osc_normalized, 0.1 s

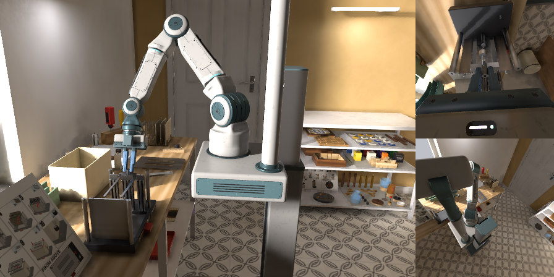R 412 100 181, -2 47 -88, -100 -3 0, 13. Base. Camera 37 1153 623, 8 -95 -29, -100 -9 1

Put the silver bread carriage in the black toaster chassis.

[0.000, -0.001, -0.034, 0.000, 0.000, 0.000, 1.00, 0.000, 0.000, 0.000]
